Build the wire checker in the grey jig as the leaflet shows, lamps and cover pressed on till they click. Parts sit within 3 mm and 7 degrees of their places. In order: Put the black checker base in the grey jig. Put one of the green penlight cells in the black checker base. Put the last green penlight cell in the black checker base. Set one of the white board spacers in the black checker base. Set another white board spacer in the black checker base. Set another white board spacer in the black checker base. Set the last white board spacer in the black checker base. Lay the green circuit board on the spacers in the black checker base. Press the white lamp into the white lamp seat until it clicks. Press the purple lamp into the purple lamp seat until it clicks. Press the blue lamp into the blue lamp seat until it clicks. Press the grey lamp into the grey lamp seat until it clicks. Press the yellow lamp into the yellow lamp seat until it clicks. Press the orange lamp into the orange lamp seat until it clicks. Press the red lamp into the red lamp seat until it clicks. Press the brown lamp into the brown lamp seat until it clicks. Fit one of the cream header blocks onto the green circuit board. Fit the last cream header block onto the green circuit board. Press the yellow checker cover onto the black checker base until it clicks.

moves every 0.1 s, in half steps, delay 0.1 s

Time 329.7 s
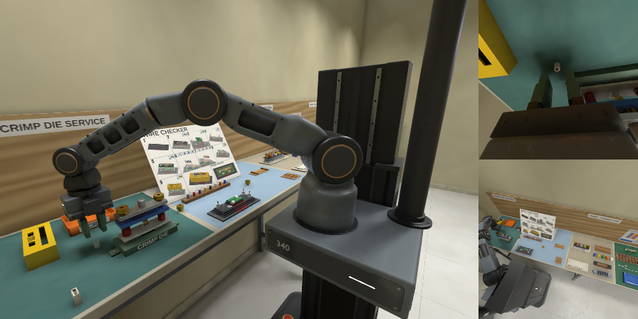C515 R399582380500600500568500574026e478501379

R486532509
R486536509
R490530506
R496528504
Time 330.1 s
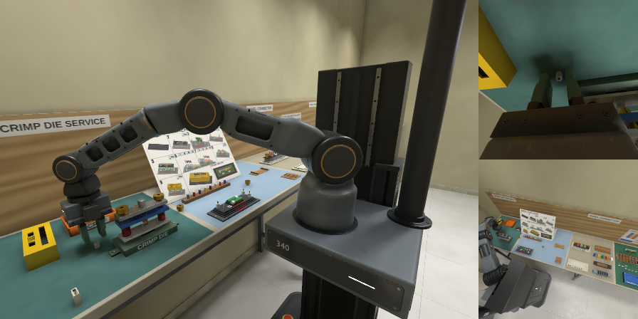C515 R396588381501600500568500574026e475507380

R498526502
R500516500
hold
hold
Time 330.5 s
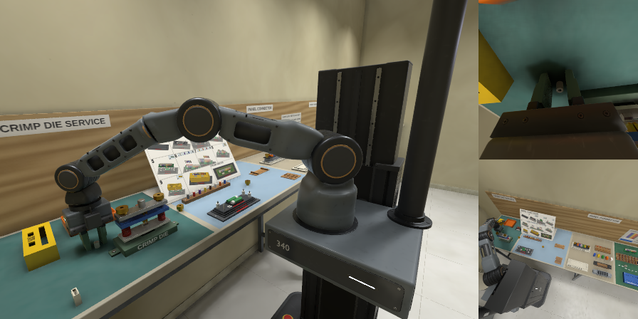C515 R396593382500600500568500574026e474510380

R500500500500500500495
hold
hold
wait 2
R500500500500500500495
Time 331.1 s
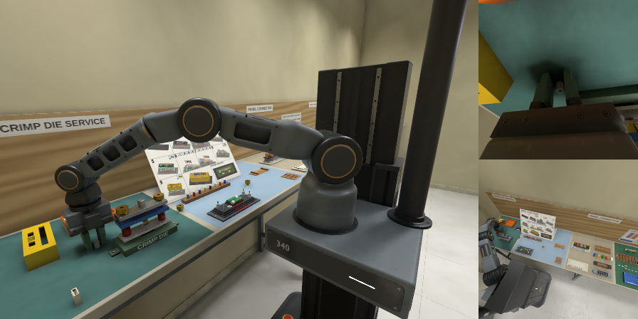C515 R396593382500600500568500574021e474510380

hold
R500500500500500500495
hold
R500500500500500500497
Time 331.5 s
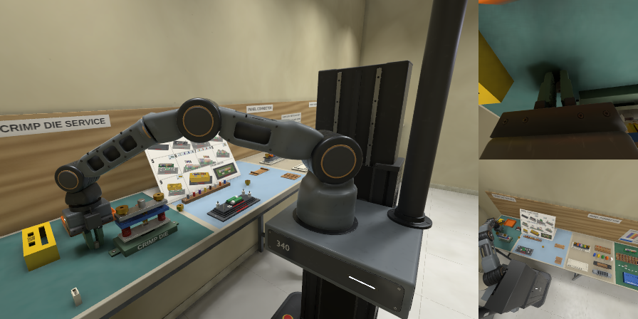C515 R396593382500600500568500574011e474510380

hold
hold
R500500500500500500497
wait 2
R500494500
R504484500500502500500
R516460507500512500500
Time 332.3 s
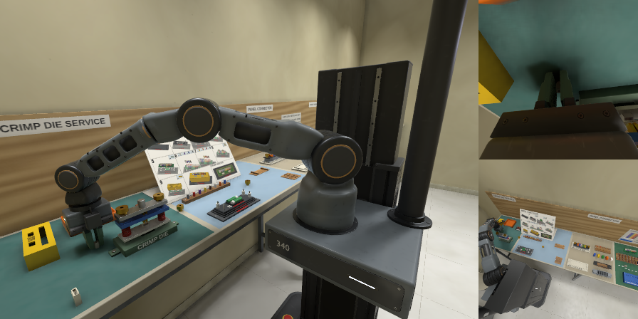C515 R396592382500600500568500573010e475508380

R531438519500522500500
R543430534500530500500
R554438548500536500500
R560456566500536500500
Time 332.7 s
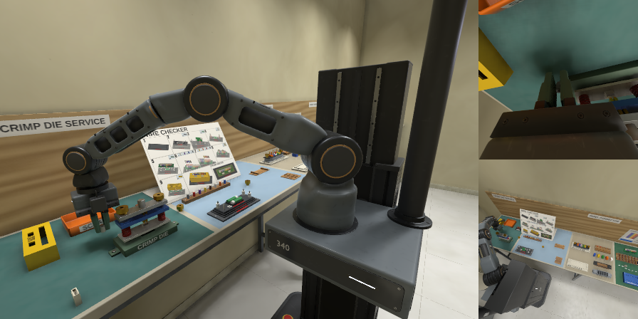C515 R403579387500600500580500560010e483492383

R565476580500536500500
R565490586500536498500
R569498583500534498500
R577500575500534498500
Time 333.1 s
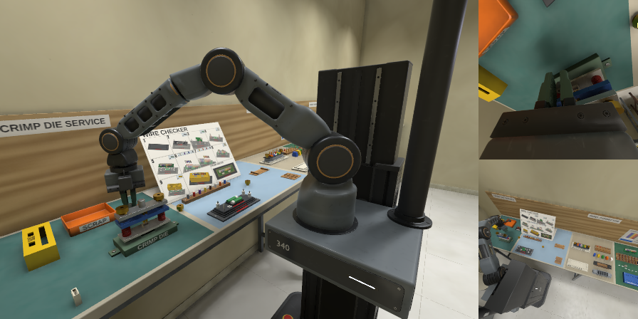C515 R418574405500600500594500535010e492481391

R586498563500536500500
R586498543502536500500
R583498527502536498500
R585498513500536498500
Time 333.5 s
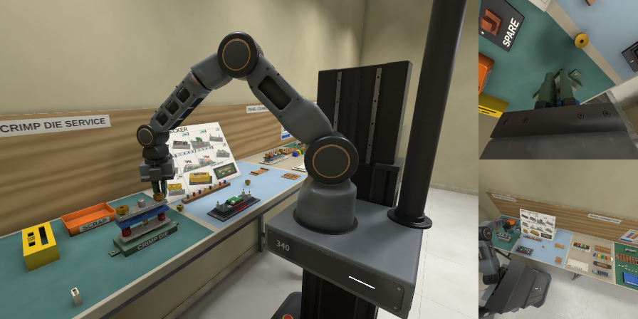C515 R436574417500600500600500509010e503472395

R590496505500536500500
R594496495500536500500
R598496488500538498500
R599496484500538498500
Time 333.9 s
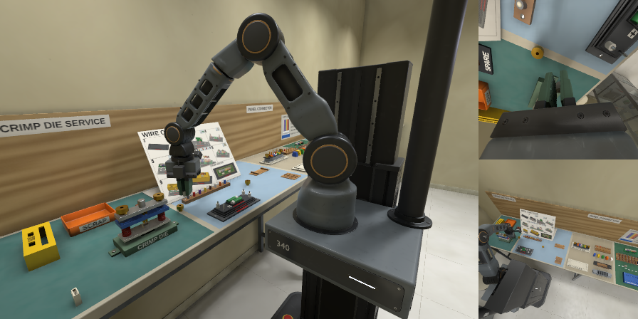C515 R456573417500600500598500480010e516464393

R601496480500536498500
R599496480500534498500
R589498483500532500500
R564508490500524500500
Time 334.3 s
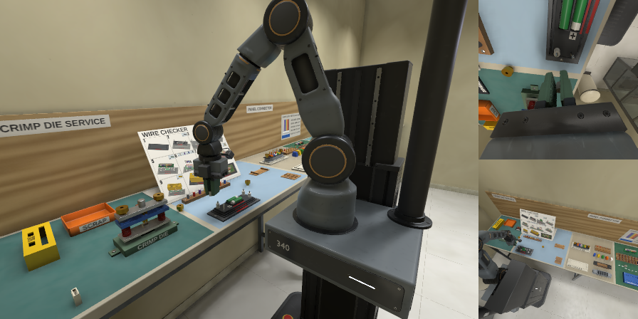C515 R479572414500600500589500454010e531458388

R534516495500512498500
R512516498500504498500
hold
R500504500
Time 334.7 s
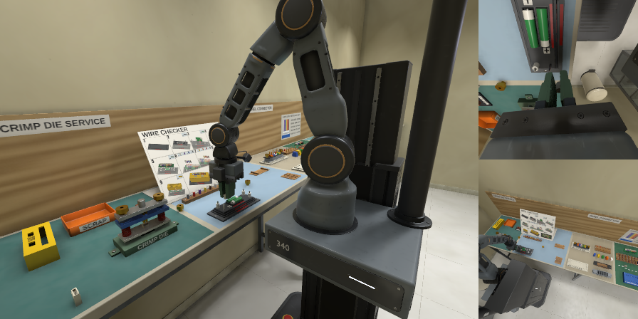C515 R486574412501600500584499446010e532457388

hold
hold
hold
hold
R494510510
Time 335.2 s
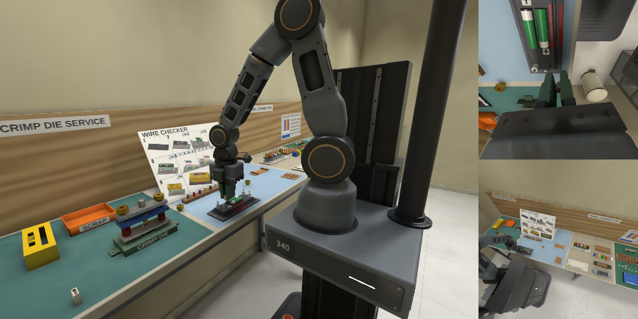C515 R486575412501600500585499447010e532458388

R491520520
R489522522
R491522518502500502500
R494530510
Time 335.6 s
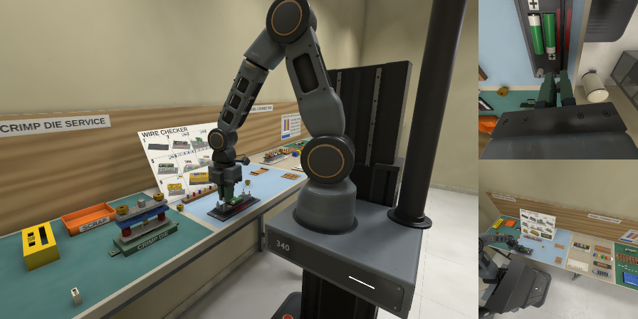C515 R484579416501600500585499447010e526460392

R498538504
R500534500
R500526500
R500514500
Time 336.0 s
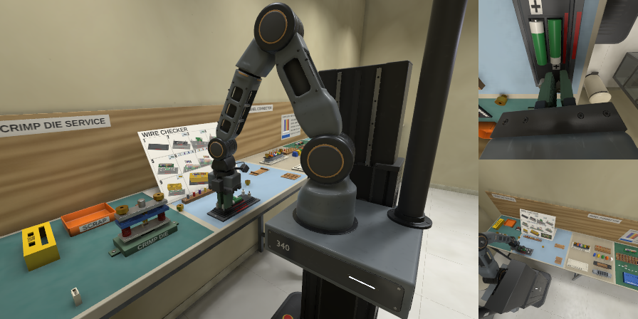C515 R483586417500600500584500446010e520463396

R500504500500500500511
hold
hold
hold
hold
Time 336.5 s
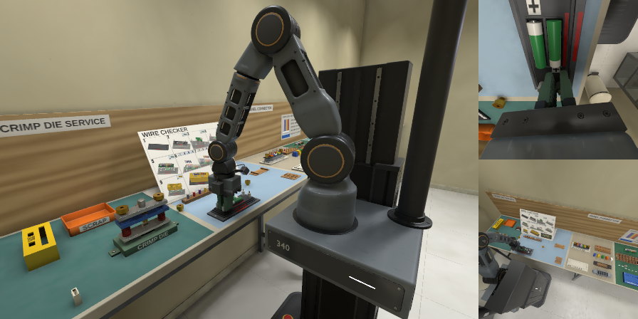C515 R483587417500600500584500447017e519463396

hold
hold
hold
R500476500
R498456504500500500510
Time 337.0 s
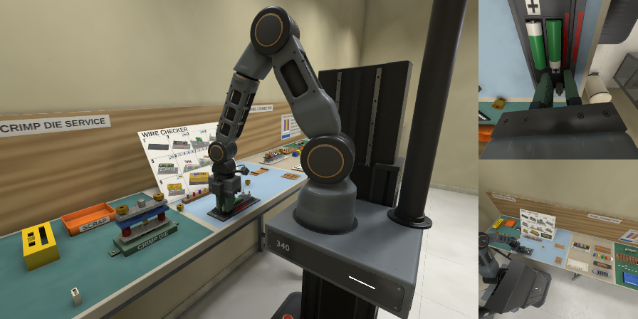C515 R483587417500600500584500447021e521462395

R487456523500502500500
R474466545500504500500
R462472563500506500500
R457474572500508500500
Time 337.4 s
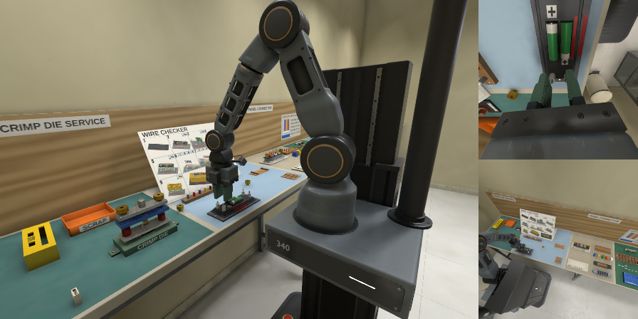C515 R479578424500600500583500445031e523461396

R453476576500508500500
R453478578500508500500
R453478578500508500500
R455478576500508500500
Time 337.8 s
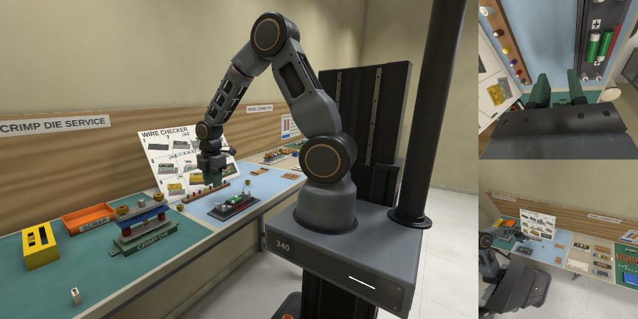C515 R469573441500600500580500440031e518466403

R460482564500506500500
R470486549500504500500
R483492527
hold
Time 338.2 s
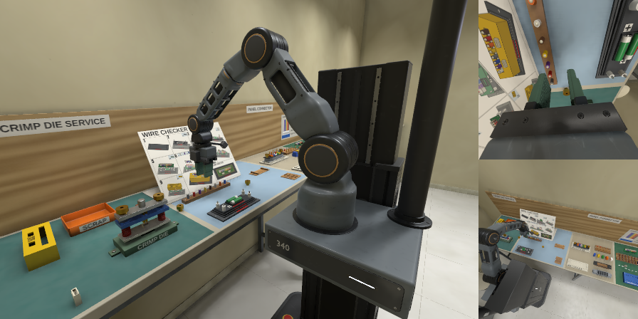C515 R461569454501600499577499437031e514470409

R500500500
hold
hold
B494500496
